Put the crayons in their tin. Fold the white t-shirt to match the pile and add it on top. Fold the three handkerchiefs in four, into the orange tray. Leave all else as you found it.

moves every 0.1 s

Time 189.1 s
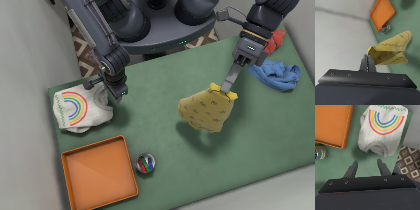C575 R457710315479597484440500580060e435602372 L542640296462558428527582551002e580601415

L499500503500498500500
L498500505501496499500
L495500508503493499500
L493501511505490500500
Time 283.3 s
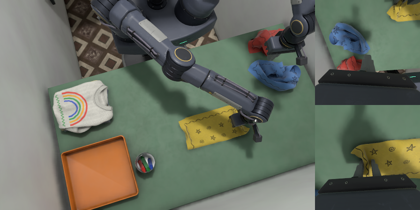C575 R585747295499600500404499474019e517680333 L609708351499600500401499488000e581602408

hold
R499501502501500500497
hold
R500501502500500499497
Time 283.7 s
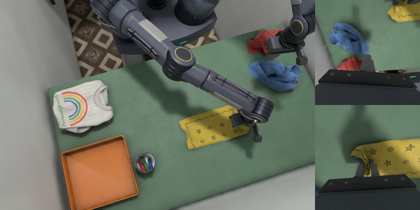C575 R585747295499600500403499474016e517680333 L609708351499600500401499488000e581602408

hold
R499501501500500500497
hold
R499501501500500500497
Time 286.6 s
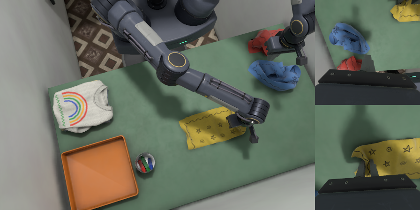C575 R582747294499600500403499474013e512678328 L609708351499600500401499488000e581602408

R497501501
R497501501
R497501500
R497501500
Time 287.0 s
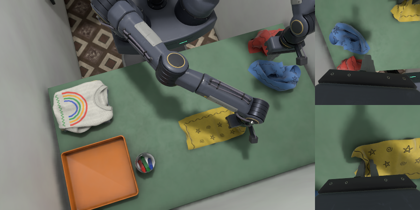C575 R581747294499600500403499474013e511678328 L609708351499600500401499488000e581602408

R496501500
hold
R497501500
R497501500
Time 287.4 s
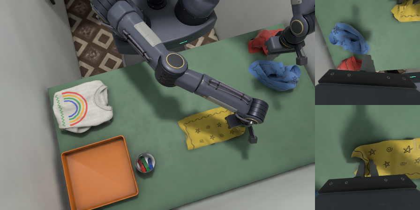C575 R581747294499600500403499474013e511678327 L609708351499600500401499488000e581602408

R496501500
hold
R496501500
hold
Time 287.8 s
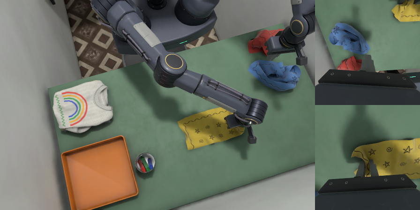C575 R580747294499600500403499474013e510678327 L609708351499600500401499488000e581602408

R497501500
R497501501
R496501501
hold
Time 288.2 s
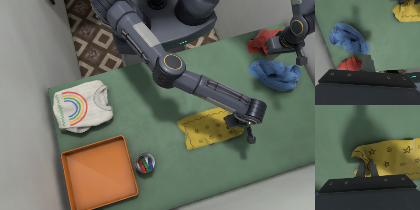C575 R579747294499600500403499474013e509677326 L609708351499600500401499488000e581602408

R497501500
R497501500
R496501500
hold
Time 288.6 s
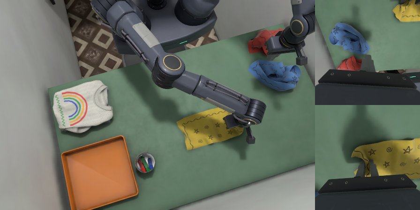C575 R579747294499600500403499474013e508677325 L609708351499600500401499488000e581602408

R497501500
R497501500
R496501500
hold
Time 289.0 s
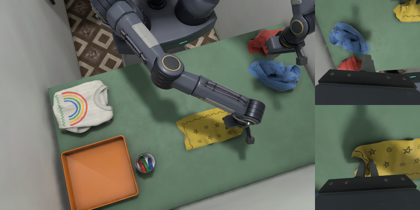C575 R578747294499600500403499474013e508677325 L609708351499600500401499488000e581602408

R497501500
R497501500
R497501500
R497501500
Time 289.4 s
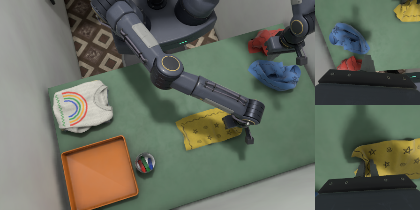C575 R578747294499600500403499474013e507677325 L609708351499600500401499488000e581602408

hold
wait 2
R498501500500500500495
R498501500500500500504
hold
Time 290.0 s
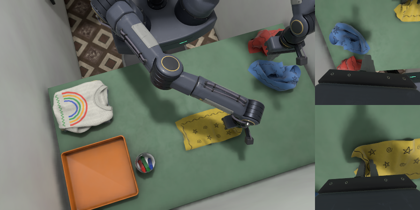C575 R577747293499600500403499474012e507677324 L609708351499600500401499488000e581602408

R498501501500500500504
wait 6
R499499501
R499496501
R498491501500500499500
R498485501
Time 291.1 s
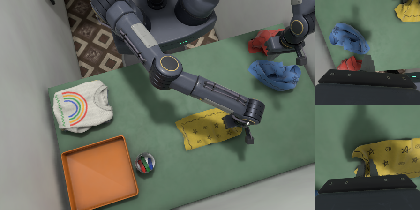C575 R577745294500600500403500474012e506675324 L609708351499600500401499488000e581602408

R498483500
R498482501
R498482501
R498485501
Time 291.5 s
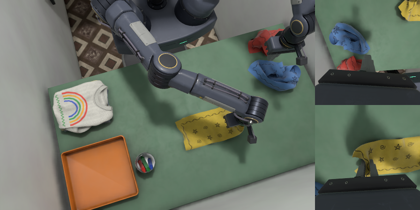C575 R577738294500600500403500474012e505671324 L609708351499600500401499488000e581602408

R499488500
R499493501
R499496501
hold
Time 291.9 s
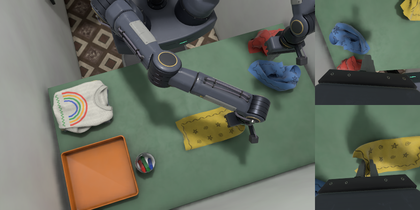C575 R577735294500600500403500474012e505669324 L609708351499600500401499488000e581602408

hold
hold
R498495501
R496489501
R493480501
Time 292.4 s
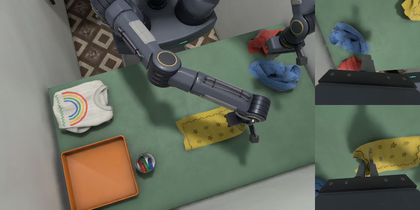C575 R576733294500600500403500474012e504668324 L609708351499600500401499488000e581602408

R492473501
R491468501e491485499
R489465501e490485498
R487464501500499500500e489483498
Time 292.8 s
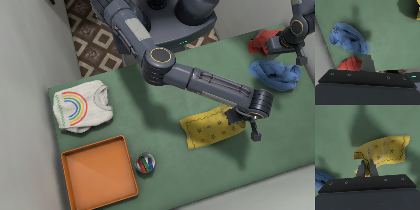C575 R573720294500600500403500474012e500660323 L609708351499600500401499488000e581602408

R485465501500498500500e490483498
R483467501500498501500
R480468502500497502500
R479468502500496502500
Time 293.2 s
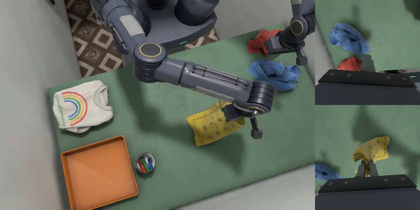C575 R567707294499600500404499471012e493652322 L609708351499600500401499488000e581602408

R479469502500496501500
R478469502500496501500
R478469502500496502500
R476471501499495502500
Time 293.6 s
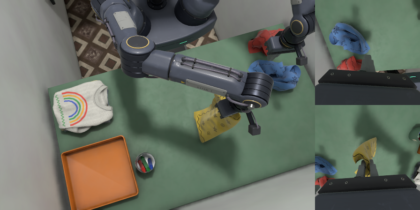C575 R557691294496600499407496465012e486644323 L609708351499600500401499488000e581602408

R474474500499493502500e481488500
R470477499499490502500e476490498
R468481498499488502500
R466482497499487501500
